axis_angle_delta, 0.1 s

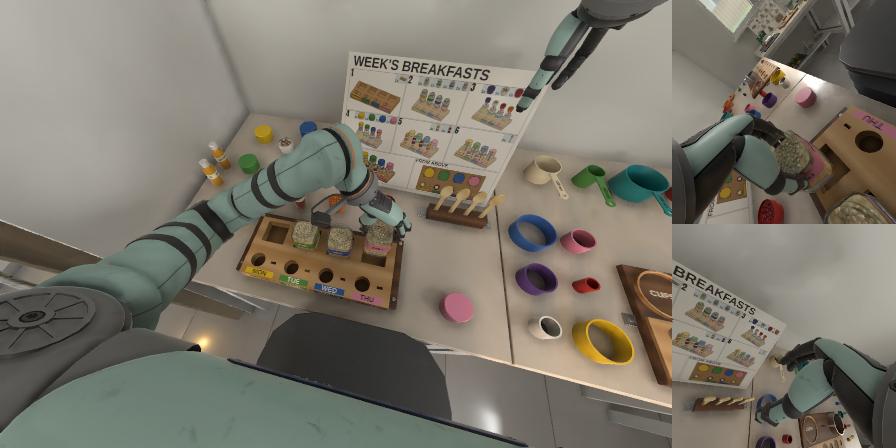R 487 -170 1145, 0 0 -100, 81 -58 -1, 63, tips 12 1 105, 18 77 106, 3 77 105. L 358 -11 916, 0 0 -100, 2 100 0, 48, tips 13 -9 104, 17 -69 105, 3 -70 105. Base. Head 13 52. Camera 144 17 1323, 47 14 -87, 22 -97 -4

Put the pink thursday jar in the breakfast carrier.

right position: 0.0 0.0 0.0; gripper: 6.3; thumb: 0.0 -0.1 0.0; middle: 0.0 0.0 0.0
left position: -0.9 -0.2 -0.5; rotation: 0.06 0.22 0.97 0.4; gripper: 3.3; thumb: 0.3 -3.5 -1.0; index: 0.0 2.3 -0.5; middle: 0.0 1.4 -0.3
